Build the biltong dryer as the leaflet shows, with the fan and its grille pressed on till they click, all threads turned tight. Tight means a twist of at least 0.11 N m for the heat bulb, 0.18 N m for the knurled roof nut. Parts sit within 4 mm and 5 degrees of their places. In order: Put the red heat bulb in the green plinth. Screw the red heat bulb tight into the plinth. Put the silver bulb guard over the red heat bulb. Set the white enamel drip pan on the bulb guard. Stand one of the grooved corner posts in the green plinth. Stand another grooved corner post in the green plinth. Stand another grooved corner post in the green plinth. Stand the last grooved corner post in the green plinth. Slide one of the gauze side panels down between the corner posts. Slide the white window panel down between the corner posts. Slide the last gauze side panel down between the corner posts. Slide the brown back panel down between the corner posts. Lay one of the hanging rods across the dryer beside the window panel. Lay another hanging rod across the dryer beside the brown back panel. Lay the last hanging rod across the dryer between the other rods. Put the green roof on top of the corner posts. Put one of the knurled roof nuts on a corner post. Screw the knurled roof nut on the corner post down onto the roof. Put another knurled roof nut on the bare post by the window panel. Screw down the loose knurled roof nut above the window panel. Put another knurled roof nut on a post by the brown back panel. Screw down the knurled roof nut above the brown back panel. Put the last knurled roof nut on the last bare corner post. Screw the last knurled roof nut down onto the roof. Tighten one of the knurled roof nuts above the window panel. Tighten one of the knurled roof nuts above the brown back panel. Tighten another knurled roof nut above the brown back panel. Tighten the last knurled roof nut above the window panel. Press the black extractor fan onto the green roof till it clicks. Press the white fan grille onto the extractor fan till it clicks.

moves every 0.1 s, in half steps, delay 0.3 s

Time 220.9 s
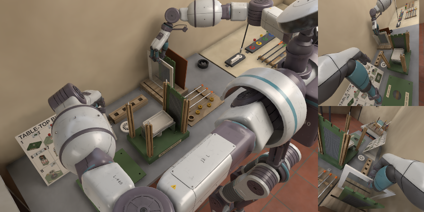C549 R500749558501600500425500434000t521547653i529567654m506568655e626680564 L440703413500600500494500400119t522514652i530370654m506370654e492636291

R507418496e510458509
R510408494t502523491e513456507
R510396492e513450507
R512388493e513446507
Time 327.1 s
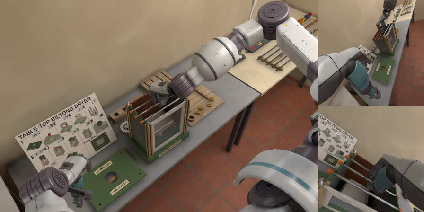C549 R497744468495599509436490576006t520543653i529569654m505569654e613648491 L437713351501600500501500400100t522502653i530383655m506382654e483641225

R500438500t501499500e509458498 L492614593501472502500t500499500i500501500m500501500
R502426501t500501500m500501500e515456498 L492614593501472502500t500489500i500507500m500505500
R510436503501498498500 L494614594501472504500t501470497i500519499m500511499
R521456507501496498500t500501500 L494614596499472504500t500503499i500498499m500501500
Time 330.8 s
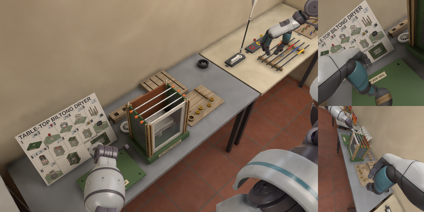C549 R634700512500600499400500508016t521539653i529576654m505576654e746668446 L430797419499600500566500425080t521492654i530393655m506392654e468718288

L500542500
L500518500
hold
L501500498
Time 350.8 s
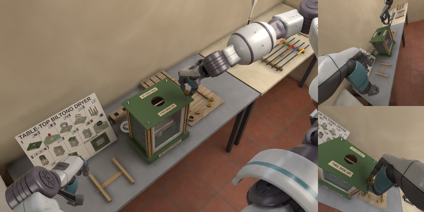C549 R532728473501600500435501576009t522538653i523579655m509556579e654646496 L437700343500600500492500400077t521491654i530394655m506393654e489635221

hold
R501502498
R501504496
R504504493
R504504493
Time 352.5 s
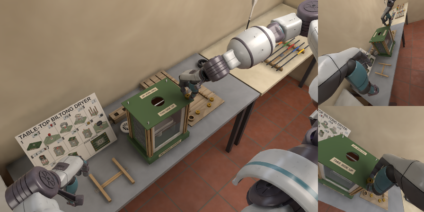C549 R533732472500600500435500576009t522538653i523578655m509556579e653649497 L437700343500600500492500400077t521491654i530394655m506393654e489635221

R499498502
R499496502
R500492500
R500490500
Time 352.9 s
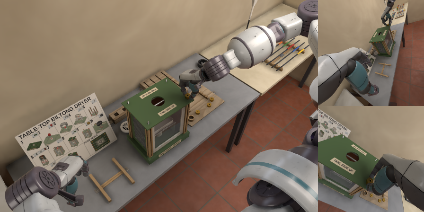C549 R533732471500600500435500576009t522538653i523578655m509556579e653648497 L437700343500600500492500400077t521491654i530394655m506393654e489635221

R500488500
R500490500
R500492500
R500494500
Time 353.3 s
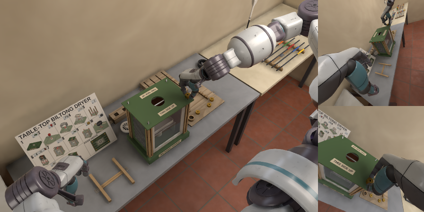C549 R533730471500600500435500576009t522538653i523578655m509556579e654648497 L437700343500600500492500400077t521491654i530394655m506393654e488635221

hold
hold
hold
hold
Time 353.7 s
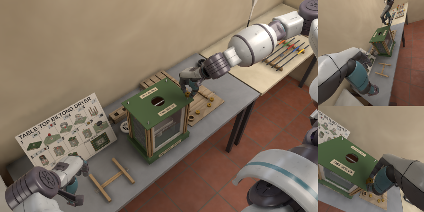C549 R533729472500600500435500576009t522538653i523578655m509556579e654647497 L437700343500600500492500400077t521491654i530394655m506393654e488635221

hold
R500502500
R500504500
R501508502
R501510502
R499510502
R499510502
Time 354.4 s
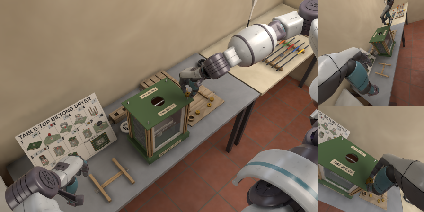C549 R533729471500600500435500576009t522538653i523578655m509556579e654647497 L437700343500600500492500400077t521491654i530394655m506393654e488635221

R500510500
R500510500
R500510500
R500510500
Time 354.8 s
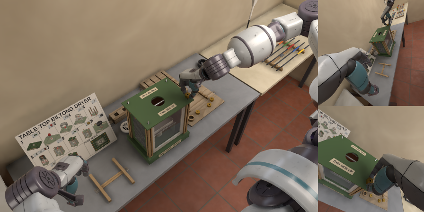C549 R533731472501600500435500576009t522538653i523578655m509556579e654649497 L437700343500600500492500400077t521491654i530394655m506393654e488635221

R500508500
hold
hold
hold
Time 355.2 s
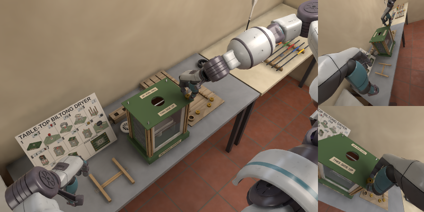C549 R533733472501600500435500576009t522538653i523578655m509556579e654650497 L437700343500600500492500400077t521491654i530394655m506393654e488635221

hold
R500502500
hold
R500504500
hold
R500504500
R500504500502516501500
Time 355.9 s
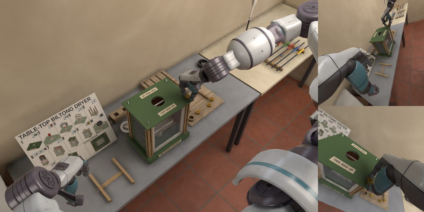C549 R533734472500600500435500576009t522538653i523578655m509556579e654650497 L437700343500600500492500400077t521491654i530394655m506393654e488635221

R500504500502544501500
R499504498501564498500
R498504499501574498500
R498502499502560499500
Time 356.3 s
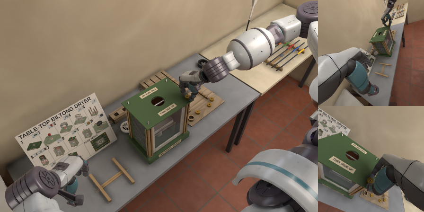C549 R533734472500600500438500578009t521538653i523578655m509556579e653651497 L437700343500600500492500400077t521491654i530394655m506393654e488635221

R500502500502532499500
hold
hold
hold
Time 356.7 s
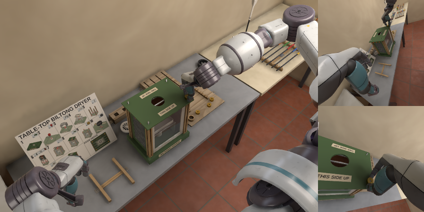C549 R533734472500600500477500597009t521538653i523578655m509556579e640655497 L437700343500600500492500400077t521491654i530394655m506393654e488635221

Re494490498
Rt501509498i501492498m500500501
Rt500499500i500501500m500500502
Rt500495500i501505500m500500503
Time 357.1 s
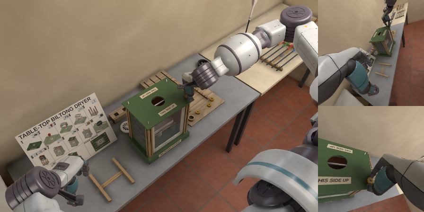C549 R533734472500600500481500598009t521538653i523578655m509556579e638655496 L437700343500600500492500400077t521491654i530394655m506393654e489635221

Rt496496500i505504500m500500503
R500502500t489500500i511500500m500500503
R500500500t484506500i515494500m500500503
Rt485509500i513491500
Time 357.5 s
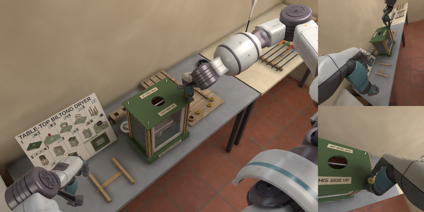C549 R533735472501600500481500598012t520536653i524580655m509556581e638654496 L437700343500600500492500400077t521491654i530394655m506393654e488635221

Rt493510500i506491500m500500502
Rt502510500i498491499
Rt508511499i494490497
Rt510506500m500500501
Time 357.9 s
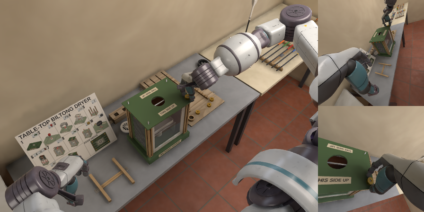C549 R533735472500600500481500598008t505538653i539577655m509555584e638654496 L437700343500600500492500400077t521491654i530394655m506393654e488635221

Ri496494498
Rt509504499i495494498m500500501
Rt510504499i495495498
Rt511505498i494495497m500500501
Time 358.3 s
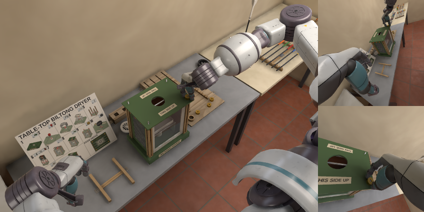C549 R533735472500600500481500598000t505546653i538571654m509555586e638654496 L437700343500600500492500400077t521491654i530394655m506393654e489635221

Rt511505498i493495497
Rt512506498i493494497
Rt511508497i493493497
Rt510509497
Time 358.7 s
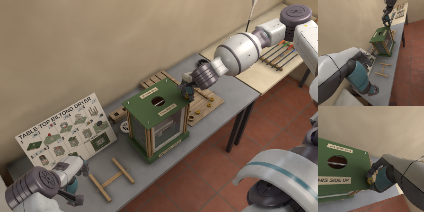C549 R533735472500600500481500598003t510542653i534574655m509555587e638654496 L437700343500600500492500400077t521491654i530394655m506393654e488635221

Rt504500500i496501500
Rt502498500i498503500
Rt501496500i500505500
Rt499497500i503504500
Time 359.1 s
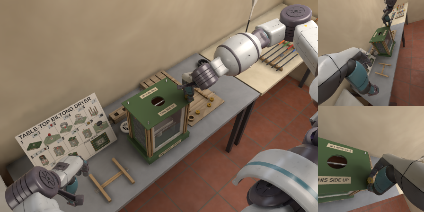C549 R533735472500600500481500598009t518537653i525577655m509555587e638654496 L437700343500600500492500400077t521491654i530394655m506393654e488635221

Rt492500499i508501500
Rt486505500i514496500
Rt484509500i514491500
Rt490510500i509491500
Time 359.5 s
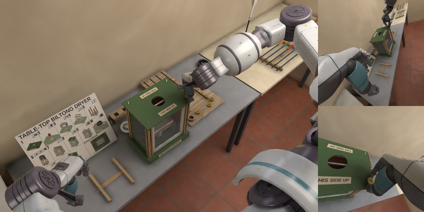C549 R533735472500600500481500598015t520534653i524582655m509555587e638654496 L437700343500600500492500400077t521491654i530394655m506393654e488635221

Rt499510499i502491499
Rt507510499i496490498
Rt509510499i494490497
Rt509505500i495494498
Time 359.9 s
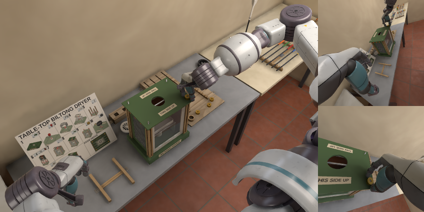C549 R533735472500600500481500598004t503541653i540575655m509555587e638654496 L437700343500600500492500400077t521491654i530394655m506393654e488635221

Rt509504500i495495498
Rt510503500i495495498
Rt510504499i494495498
Rt511505498i493495497
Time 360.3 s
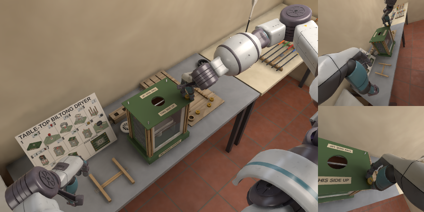C549 R533735472500600500481500598000t506546653i538571655m509555587e638654496 L437700343500600500492500400077t521491654i530394655m506393654e488635221

Rt512506498i493494497
Rt513507497i494493497
Rt512508497i495492497
hold
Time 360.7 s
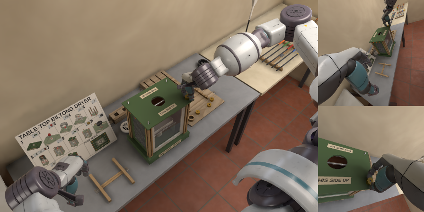C549 R533735472500600500481500598004t510541653i533575655m509555587e638654496 L437700343500600500492500400077t521491654i530394655m506393654e488635221

Rt503499500i498502500
Rt501496500i499505500
Rt499496500i500505500
Rt494498500i505503500
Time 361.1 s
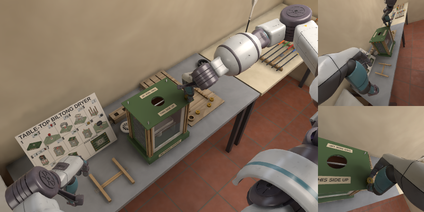C549 R533735472500600500481500598009t520537653i524577655m509555587e638654496 L437700343500600500492500400077t521491654i530394655m506393654e488635221

Rt488503500i512498500
Rt484508500i515493500
Rt487509500i513491500
Rt496509499i505491499
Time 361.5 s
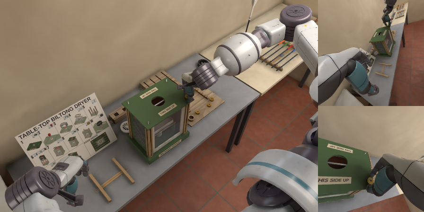C549 R533735472500600500481500598015t518534653i525582655m509555587e638654496 L437700343500600500492500400077t521491654i530394655m506393654e489635221

Rt504510499i497491498
Rt509511499i494490498
Rt509506500i495493498
Ri496494498
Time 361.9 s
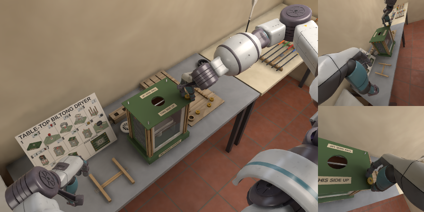C549 R533735472500600500481500598002t502542653i541573655m509555587e638654496 L437700343500600500492500400077t521491654i530394655m506393654e488635221

Rt509504500i495495498
Rt510504499i494495498
Rt511504498i493495497
Rt512505498i493495497
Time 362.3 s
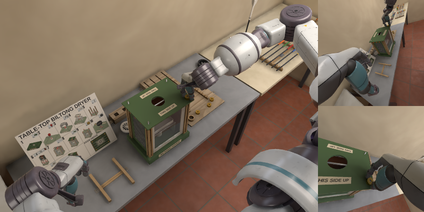C549 R533735472500600500481500598000t506546653i538571655m509555587e638654496 L437700343500600500492500400077t521491654i530394655m506393654e488635221

Rt513507498i494494497
Rt512508497i495493497
Rt510509497i496492497
Rt504499500i496501500
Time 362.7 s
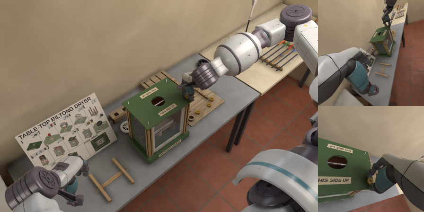C549 R533735472500600500481500598005t511540653i531575655m509555587e638654496 L437700343500600500492500400077t521491654i530394655m506393654e488635221

Rt502497500i498504500
Rt501496500i500505500
Rt498497500i504504500
Rt491501500i510500500
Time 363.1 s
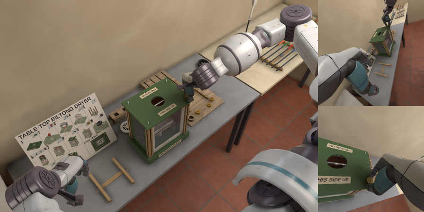C549 R533735472500600500481500598009t519537653i524578654m509555587e638654496 L437700343500600500492500400077t521491654i530394655m506393654e488635221

Rt485506500i514495500
Rt485509500i514491500
Rt491509500i507491500
Rt500510499i500491499
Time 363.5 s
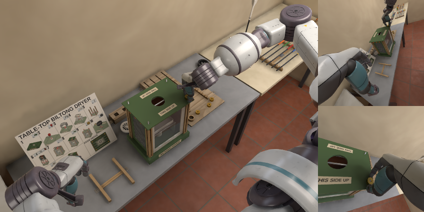C549 R533735472500600500481500598015t517534653i528582655m509555587e638654496 L437700343500600500492500400077t521491654i530394655m506393654e488635221

Rt507511499i495490498
Rt509510499i494490498
Rt509504500i496494498
Rt509504500i495494498
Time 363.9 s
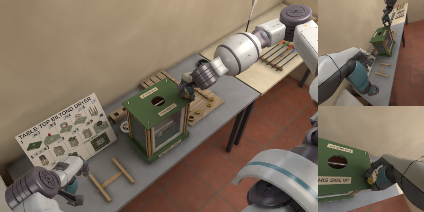C549 R533735472500600500481500598000t503544653i540572655m509555587e638654496 L437700343500600500492500400077t521491654i530394655m506393654e488635221

Rt510504499i495495497
Rt511504498i494495497
Rt512505498i493495497
Rt513506498i493494497
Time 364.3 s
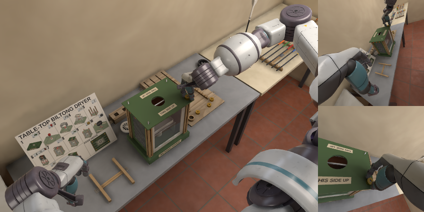C549 R533735472500600500481500598000t506545653i537571655m509555587e638654496 L437700343500600500492500400077t521491654i530394655m506393654e488635221

Rt512507497i494494497
Rt511509497i495493497
Rt509510497
Rt503498500i498503500
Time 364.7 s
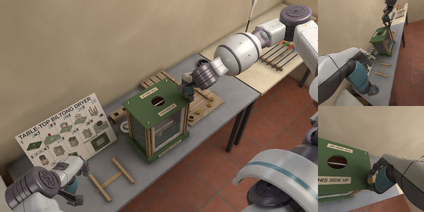C549 R533735472500600500481500598006t513539653i529576655m509555587e638654496 L437700343500600500492500400077t521491654i530394655m506393654e488635221

Rt501495500i500505500
Rt499496500i502505500
Rt493499500i507502500
R500502500t487504500i513497500
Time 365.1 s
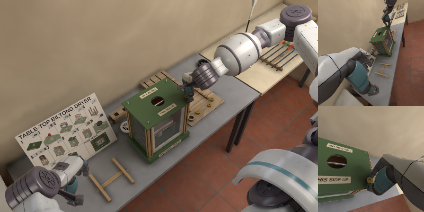C549 R533735472500600500481500598009t520537653i523578654m509555587e638654496 L437700343500600500492500400077t521491654i530394655m506393654e488635221

Rt484508500i515492500
Rt489510500i511491500
Rt497509500i503491500
Rt505510499i496490498
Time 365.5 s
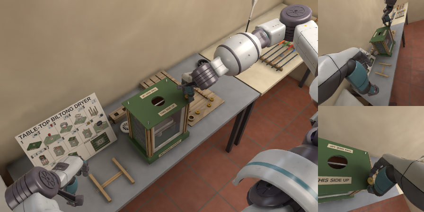C549 R533735472500600500481500598014t513535653i531582655m509555587e638654496 L437700343500600500492500400077t521491654i530394655m506393654e488635221

Rt509510499i494489497
Rt509505500i495493498
Ri495494498
Rt509504499i494495498
